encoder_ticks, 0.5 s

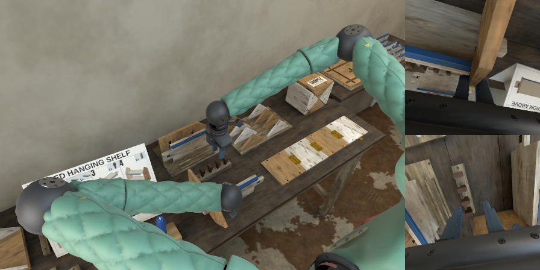R joints 98 29 -114 108 90 -69 -12, 707 -26 165, -1 -1 -100, -100 1 1, 38. L joints 94 35 -130 134 -156 77 -61, 605 101 104, 64 -1 -76, 1 100 -1, 12. Torso joints 780. Base. Camera 97 416 1045, 59 -36 -72, -54 -84 -3
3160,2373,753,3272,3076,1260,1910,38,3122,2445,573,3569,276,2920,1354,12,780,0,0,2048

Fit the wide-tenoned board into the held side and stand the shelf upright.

3136,2323,774,3078,3125,1244,1764,38,3122,2446,573,3570,275,2920,1355,0,781,0,0,2048
